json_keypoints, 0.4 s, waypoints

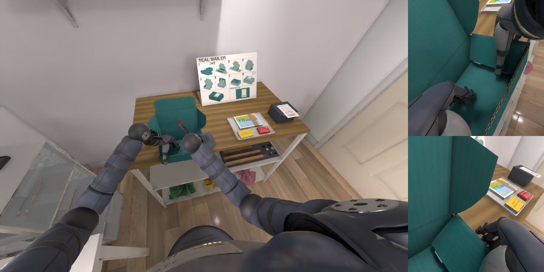R 542 -113 849, 31 13 -94, 41 -91 2, 83, tips 16 -9 124, 21 103 125, 4 74 125, -12 73 121, -27 80 109. L 512 45 852, -29 -5 -96, -79 58 21, 95, tips 14 9 122, 21 -104 125, 5 -98 127, -13 -108 122, -28 -105 102. Base. Head -14 50. Camera 121 -19 1423, 63 -16 -76, -24 -97 0
{"right": {"points": [504.9, -127.6, 961.8, 520.7, -65.8, 847.9, 563.4, -159.4, 849.4], "thumb": [15.7, -9.5, 123.9], "index": [21.0, 102.5, 125.3], "middle": [4.0, 74.3, 125.3], "ring": [-12.2, 72.6, 121.5], "little": [-27.4, 80.2, 109.3]}, "left": {"points": [546.2, 51.0, 966.3, 466.7, 78.2, 863.3, 556.9, 11.7, 839.8], "thumb": [14.1, 8.7, 122.0], "index": [21.2, -103.9, 124.9], "middle": [4.6, -97.9, 126.5], "ring": [-12.8, -107.7, 121.7], "little": [-27.9, -104.9, 101.9]}, "base": [0.0, 0.0, 0.000], "head": [-0.244, 0.872]}

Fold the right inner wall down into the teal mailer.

{"right": {"points": [504.1, -128.3, 958.1, 528.2, -65.7, 847.2, 556.6, -159.6, 843.8], "thumb": [15.3, -8.5, 124.3], "index": [21.5, 104.2, 125.2], "middle": [3.8, 66.2, 125.3], "ring": [-12.2, 64.5, 121.5], "little": [-27.4, 72.5, 109.3]}, "left": {"points": [548.0, 52.1, 950.3, 463.0, 81.7, 852.2, 552.5, 15.2, 822.5], "thumb": [13.3, 7.7, 122.0], "index": [21.2, -105.7, 124.9], "middle": [1.5, -105.3, 126.8], "ring": [-12.6, -106.2, 122.2], "little": [-27.8, -105.0, 102.1]}, "base": [0.2, 0.0, 0.000]}
